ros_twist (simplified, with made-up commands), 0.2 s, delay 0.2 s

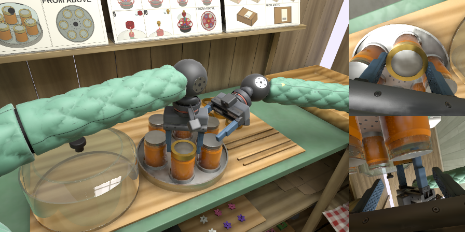R 642 -16 164, -16 92 -37, -99 -17 0, 92. L 628 68 130, 0 0 -100, 51 86 0, 71. Base. Camera 191 332 559, 74 -39 -54, -45 -89 3

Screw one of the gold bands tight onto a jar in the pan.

right_twist: {linear: {x: 0.002, y: 0.001, z: -0.002}, angular: {x: 0.00, y: 0.00, z: 0.00}}
right_gripper: {position: 0.092}
left_twist: {linear: {x: 0.005, y: -0.001, z: 0.057}, angular: {x: 0.00, y: 0.00, z: -0.49}}
left_gripper: {position: 0.058}
cmd_vel: {linear: {x: 0.000, y: 0.000}, angular: {z: 0.00}}
